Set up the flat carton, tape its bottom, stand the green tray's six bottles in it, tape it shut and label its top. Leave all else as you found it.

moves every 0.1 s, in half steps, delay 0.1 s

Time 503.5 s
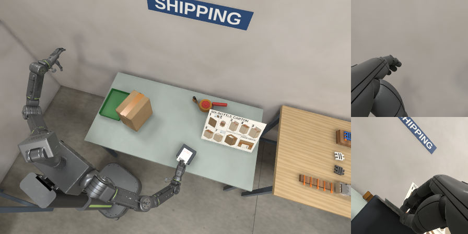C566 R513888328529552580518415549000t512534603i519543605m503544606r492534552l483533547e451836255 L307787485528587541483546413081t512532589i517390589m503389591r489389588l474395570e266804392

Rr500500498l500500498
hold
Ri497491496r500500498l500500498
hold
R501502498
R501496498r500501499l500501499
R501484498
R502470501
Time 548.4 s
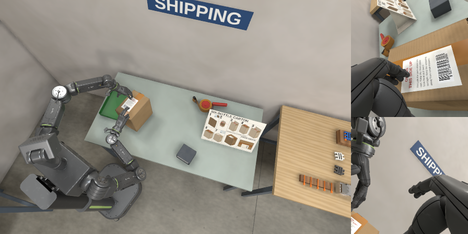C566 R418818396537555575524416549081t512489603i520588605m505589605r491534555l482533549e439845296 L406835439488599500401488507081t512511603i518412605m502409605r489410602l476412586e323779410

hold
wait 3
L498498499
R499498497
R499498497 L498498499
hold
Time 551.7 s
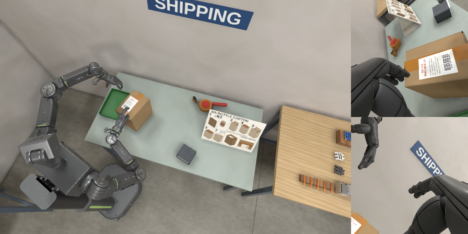C566 R418818396537555575524416549081t512489603i520588605m505589605r491534555l482533549e439845296 L393811445488599500401488507081t512511603i518412605m503410605r489410602l476412586e312770410

hold
hold
hold
hold
hold
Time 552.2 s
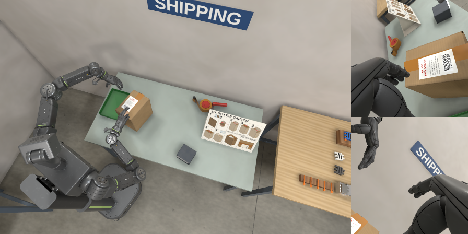C566 R418818396537555575524416549081t512489603i520588605m505589605r491534555l482533549e439845296 L393811445488599500401488507081t512511603i518412605m503410605r489410602l476412586e312770410

hold
hold
hold
hold
hold
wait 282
done
